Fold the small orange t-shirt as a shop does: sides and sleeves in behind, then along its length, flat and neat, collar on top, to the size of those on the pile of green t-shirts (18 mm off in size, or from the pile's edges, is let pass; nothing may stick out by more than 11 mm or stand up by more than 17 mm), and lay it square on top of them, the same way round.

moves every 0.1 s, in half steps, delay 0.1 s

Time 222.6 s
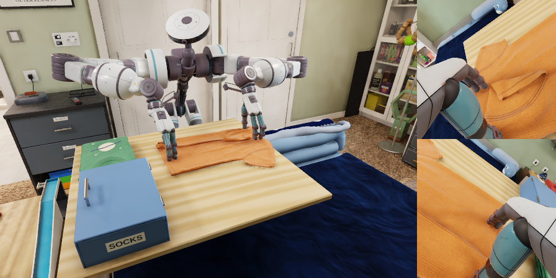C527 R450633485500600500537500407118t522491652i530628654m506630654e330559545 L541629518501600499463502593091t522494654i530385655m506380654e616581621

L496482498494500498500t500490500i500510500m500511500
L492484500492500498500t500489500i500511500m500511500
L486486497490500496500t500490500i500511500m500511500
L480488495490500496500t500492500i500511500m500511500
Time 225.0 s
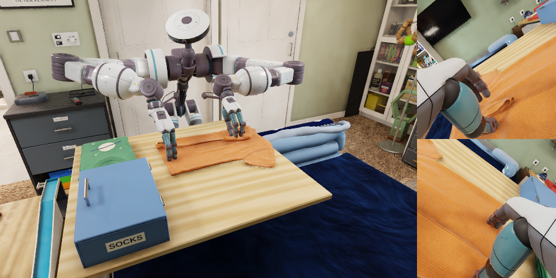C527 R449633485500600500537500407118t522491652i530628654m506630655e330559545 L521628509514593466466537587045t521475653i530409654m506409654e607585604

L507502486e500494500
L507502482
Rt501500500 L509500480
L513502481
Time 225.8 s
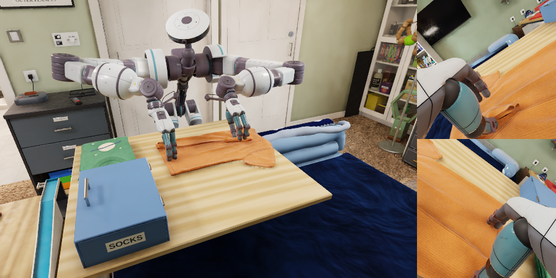C527 R449633485500600500537500407118t522491652i530628654m506630655e330559545 L525628502514593466466537587045t522475653i530409654m506409654e607585604

L513500481e502494502
L515500481e504496504
L515500483
L513502485
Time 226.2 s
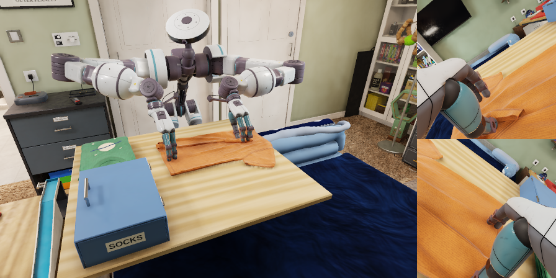C527 R449633485500600500537500407118t522491652i530628654m506630655e330559545 L528628498514593466466537587045t522475653i530409654m506409654e607584604

L511500488
L508500490
Rm500500499
Rm500500499
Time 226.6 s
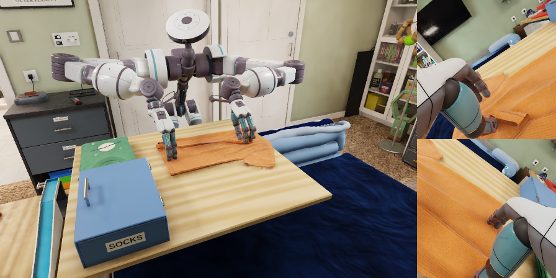C527 R449633485500600500537500407117t522491652i530628654m506630654e330559545 L530628496514593466466537587045t522475653i530409654m506409654e608584605

Rm499500500 L500502500
hold
Rm500500501
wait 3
L500498498
Rt499501500 L502496494
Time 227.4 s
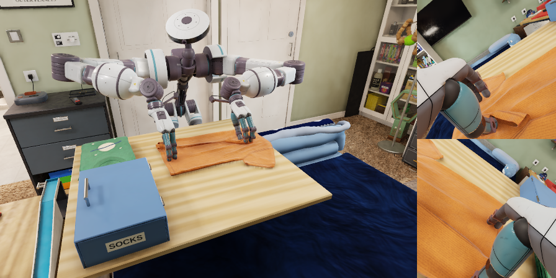C527 R449633485500600500537500407118t522491652i530628654m506630654e330559545 L530628496514593466466537587045t522475653i530409654m506409654e608584605

L506492490498500500500
L509490488
L511490484
Rm500499501 L513494481
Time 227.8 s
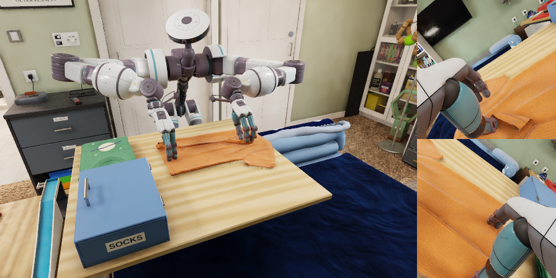C527 R449633485500600500537500407117t522492652i530628654m506630654e330559545 L531626494514593465466537586045t522475653i530409654m506409654e608584605

Rt500501501 L515496479e498492498
L515498479e498492498
L515498477e498496498
Rt500501500 L515500477
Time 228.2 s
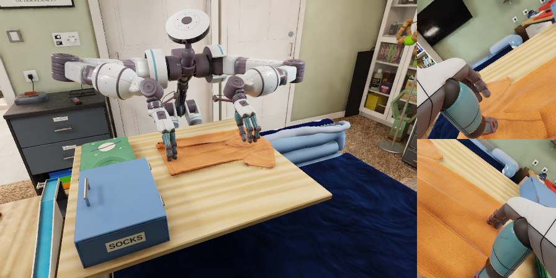C527 R450633485500600500537500407117t522491652i530628654m506630655e330559545 L534625490514593465466537586045t522475653i530409654m506409654e608583605

Rt500500499 L515500477
Rm500500499 L515500477
L513500479
L511500480
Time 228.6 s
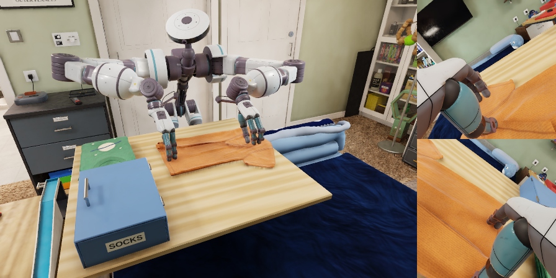C527 R449633485500600500537500407118t522491652i530628654m506630655e330559545 L537625485514593465466537586045t522475653i530409654m506409654e607583604

L509494482
L509490486502500502500
L506484490504498502500e496482496
L504482492
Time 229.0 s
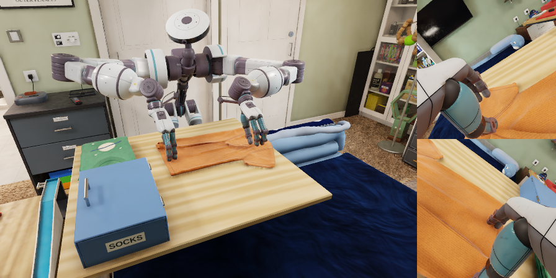C527 R449633485500600500537500407118t522490651i530628654m506630654e330559545 L540624482513593466466537586045t522475653i530409654m506409654e607583604

Rm500500501 L502484494502500500500
L502492496
hold
hold
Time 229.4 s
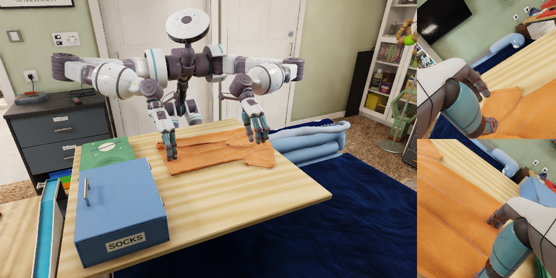C527 R449633485500600500537500407118t522491651i530628654m506630655e330559545 L540620481513594468465535587045t522475653i530409654m506409654e606580603

hold
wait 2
L502502500
hold
hold
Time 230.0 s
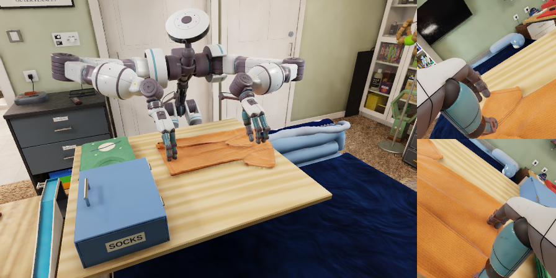C527 R449633485500600499537500407118t522490651i530628654m506630655e330559545 L540620481513594468465535587045t522475653i530409654m506409654e606580603

hold
hold
Rm499501500
hold
hold
hold
hold
hold
hold
Rm501500500
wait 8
Rt499501501
hold
Rt499501500
Rm500499500
hold
hold
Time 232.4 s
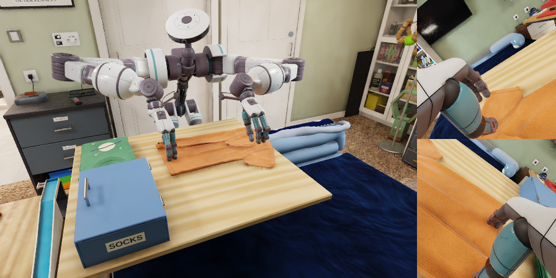C527 R449633485500600500537500407118t522491651i530628654m506631654e330559545 L540620481513594468465535587045t522475653i530409654m506409654e606580603

hold
R500504500
Rm499499500
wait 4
Rm500499501
hold
Rt500501501
Rm501499500
hold
Rt500501500
hold
hold
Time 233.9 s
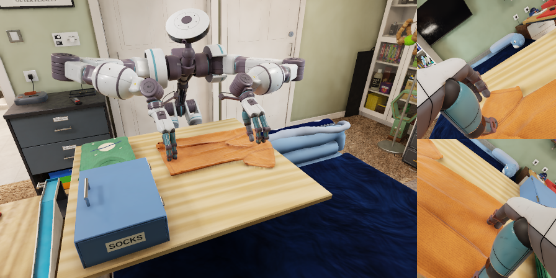C527 R450633485500600500537500407118t522491652i530628654m506630654e330559545 L540620481513594468465535587045t522475653i530409654m506409654e606580603

hold
hold
hold
hold
hold
hold
hold
hold
Rm500499501
Rt501501500
hold
hold
hold
hold
Rt500501500
hold
Rm500499500
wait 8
R500498500t499511504i500498501m500498500 L500500502502500502500t500502500i500497500m500497500
R502490500t499513503i500494501m500494500 L502498506504500502500t500506500i500494500m500494500
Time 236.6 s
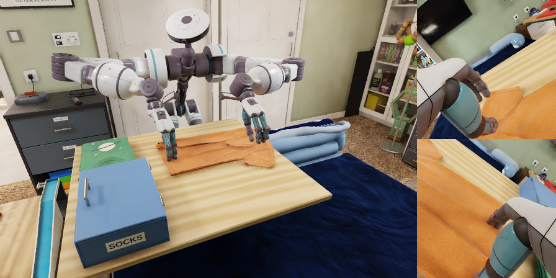C527 R449633485500600500537500407118t522491651i530628654m506630655e330559545 L540620481513594468465535587045t522475653i530409654m506409654e606580603

R506474498t499515502i500491501m500491500 L501496514504500502500t500509500i500491500m500491500
R508464498i500490500m500490500 L501496520506500502500t500511500i500490500m500490500
R514466501500498498500t500506499i500491499m500490500 L501494526508500504500t500510500i500490500m500490500
R518480503t500499499i500491499m500490500 L503494528510502504500
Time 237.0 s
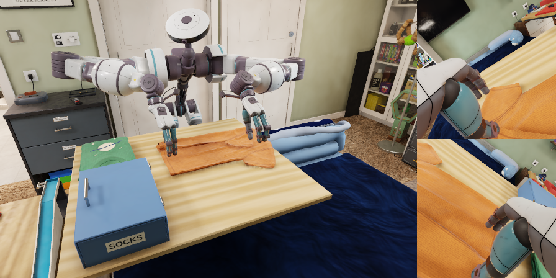C527 R451627484500600500537500407091t521507654i530616655m506620655e331557545 L541620484511595471464531588066t521485653i530399655m506398654e607580605

R526492503502498500500t500501499i500497500m500489500 L503496530510502504500m500497500
R536496506502498500500i500496500m500495500e525494481 L503498530512500505500e511484517
R546496508t500499500i500499500m500501500 L503498530512500507500
R550498510500498498500t500510500i500491500m500498500 L503498530512500507500
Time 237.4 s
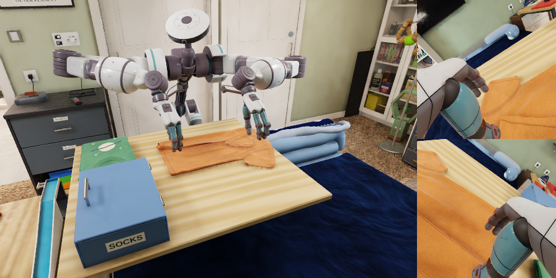C527 R457625485500600501538501408081t521508653i529610655m506609655e335554543 L541619491508597478464523590076t521490653i530394655m506394654e609578608

R556496511500496498500t500501500i500499500m500498500 L503498530510500504500
R559498513500496498500t500505500i500497500 L503500532510500504500
R561498513t500496500i500502500m500499500e547490472 L503504532510500504500
R561500513500498498500 L502508534510500504500
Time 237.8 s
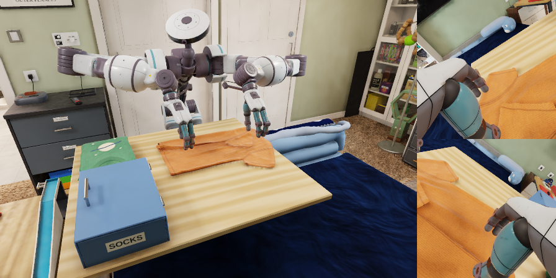C527 R469625488501600501540500409074t521512653i529606655m506608655e343551538 L541619498504599485463515592076t521490653i530394655m506394654e611577612

R561500513502496498500 L502512534508500504500
R559498513 L502514534508500506500
R555498513500498498500 L503518530508500506500
R549500512500498498500 L503520526510500504500e507500514
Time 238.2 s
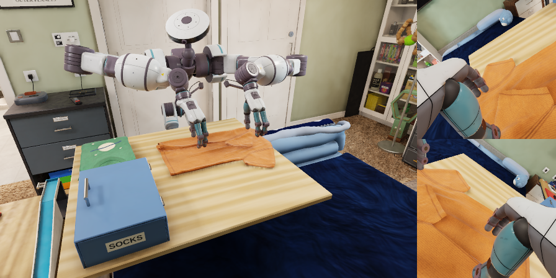C527 R482624490502600502542501409078t521509653i529607655m506608655e354549532 L542622505500600491463508592076t521490653i530394655m506394654e614578616

R542506510500498498500 L499522522510500504500e506500510
R536512508 L499522516508500502500e504506506
R528524505 L499526512506500502500e502508504
R522530505 L500526508504500502500
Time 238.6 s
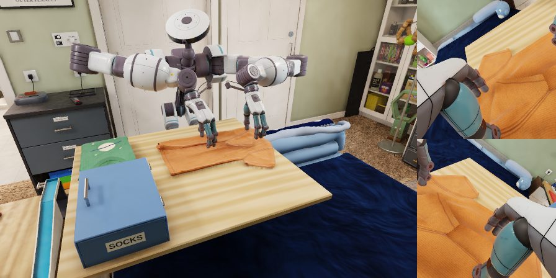C527 R490626493503600502543501410078t521509653i529607655m506608655e363548529 L542627510498600497463502593076t521490653i530394655m506394654e615579618

R514530503e515518489 L500520504504500502500
R508520502 L500514502
R502508500
hold
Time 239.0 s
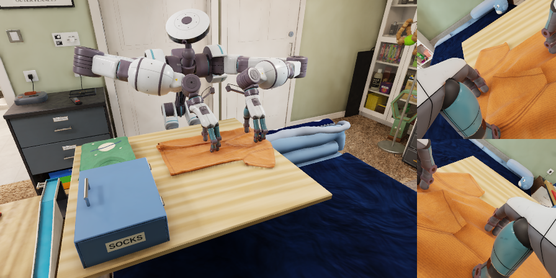C527 R493631493503600502543501410078t521509653i529607655m506608655e366550526 L541631511496600499463499593076t521490653i530394655m506394654e615580619

R500500502500498500500
hold
hold
R500502498
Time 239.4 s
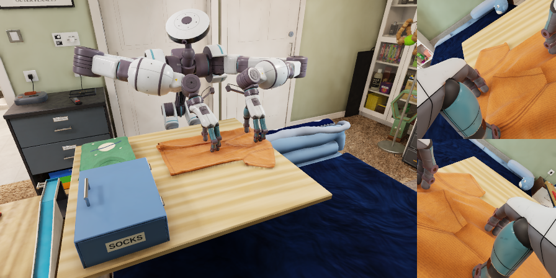C527 R493631493503600502544500410078t521509653i529607655m506608655e366550526 L542630511496600499463500593076t521490653i530394655m506394654e615580619

L500502500
R500504500 L500504500
L500504500
R500504500 L500504500
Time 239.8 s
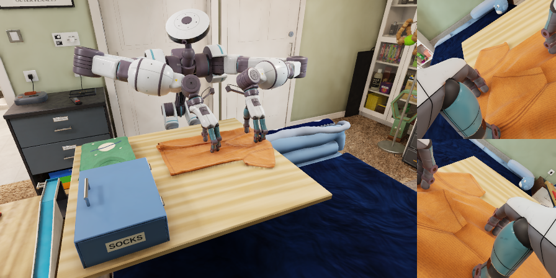C527 R493632493503600502544501410078t521509653i529607655m506608655e366550526 L542631511497600499463500593076t521490653i530394655m506394654e615580619

R500504500 L500504500
R500506500 L500506500
hold
L500506500
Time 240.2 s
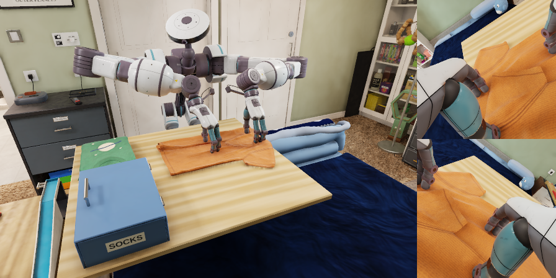C527 R493632493503600502544501410078t521509653i529607655m506608655e366551526 L542632511497600499463500593076t521490653i530394655m506394654e615581619

hold
hold
Rt500499500 Lt500501500
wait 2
Rt500496500i500504500m499503500 Lt500503500i500497500m500497500
R498504502t500491500i500507500m499507500 L498504502t500508500i500494500m500492500
R498504504t500486500i500510500m499512500 L498504506t500513500i500491500m500487500
R498504506t500484499i500510500m500515499 L498504508t500516499i500490500m500484500
R498504508t501487499m500513499 L496504510t500517499i500490500m500482500
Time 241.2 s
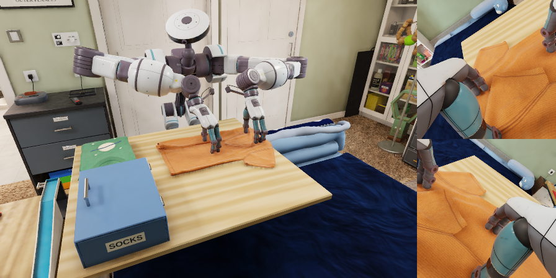C527 R493632494503600502544501410092t521501653i529614655m505614655e366551526 L541632511497600499463500593088t521497653i530388655m506388654e615581619

R498504508m501509499 L496504510t500513498m500485499
R498502506t500498500m501502500 L496504510
R498502506t500508502i500497501m500496501 L498504510t501500500i500501500m500496500
R496504508t500515502i500492501m500492501 L498502510t500489503i500506501m500505501
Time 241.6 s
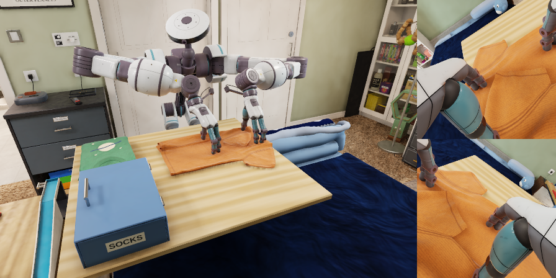C527 R492633495503600502544501410112t522490653i530621655m506625654e366550526 L540632513497600499463500593119t521514652i530378655m506371654e616581620

R496504508t500522502i500488501m500491500 L496504510t500481504i500510501m500510501
R498504504t500521502i500489501m500492500 L496504510t500478504i500511502m500511501
R500504502t500513500i500495500 L498504506t500484502
R500506500t500504499i500499499 L500506502t500493500i500502500
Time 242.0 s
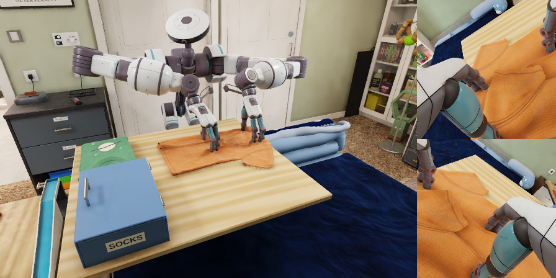C527 R492632497503600503544501410086t521506655i529609656m506616654e365550527 L539632516497600499463500593097t522500655i530387656m506378654e616581620

Rt500498499i500502499 Lt500501499i500498499
Rt500498499i500501499m500498500 Lt500504499i500497499
Rm500497500
Rt500498500 Lt500504499i500498499
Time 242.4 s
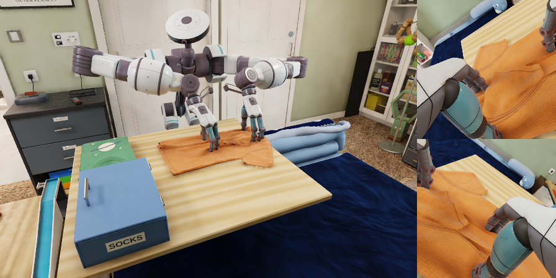C527 R492632497503600503544501410082t521508654i530609655m506613654e365550527 L539632516496600499463500593092t522496655i530388656m506381655e616581621

Rt500499500m500497500 Lt500504499
Li500498499
Li500499500
Rt500498499
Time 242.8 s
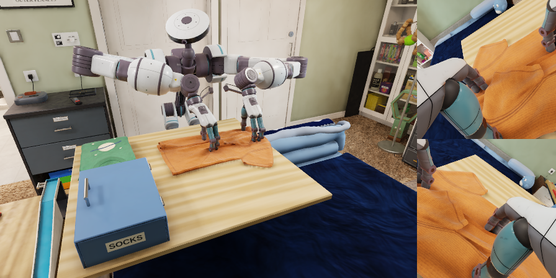C527 R492632497503600503544501410081t521508654i530609655m506610654e365550527 L539632516497600499463500593096t522500654i530386655m506381655e616582621

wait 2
Rt500499500i500499500m500499500 Lt500501500
Rt500500501m500498500
Rt500497501i500502501m500501501 Lt500503500i500498500m499499500
Rt500488501i500508501m500511501 Lt500508499i500493500m499494500
Rt500482499i500518500m500519500 Lt500511498i500486499m500490500
